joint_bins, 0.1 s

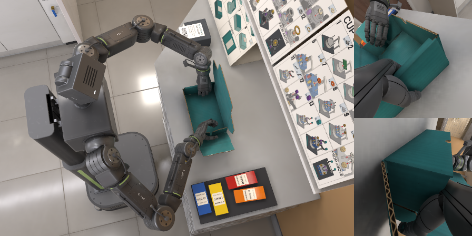R joints 36 51 -66 116 3 -31 -16, 532 -113 44, 87 -10 -48, 11 99 0, 39, tips 13 10 104, 18 62 105, 4 61 105, -11 62 102, -23 63 92. L joints 66 34 -79 78 98 -68 -61, 528 110 16, 0 12 -99, 13 98 12, 4, tips 13 -35 103, 18 -52 104, 4 -51 105, -10 -50 102, -23 -49 92. Torso joints 766. Base. Camera 261 -554 1534, 8 34 -94, 97 -25 -1

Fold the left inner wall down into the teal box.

139 131 124 135 137 120 131 112 128 129 128 128 128 128 128 128 128 128 128 128 128 128 128 129 128 127 128 128 128 128 0 128 128 128 128 128 128 128 128 128 128 128 128 128 128 128 128 128 128 128
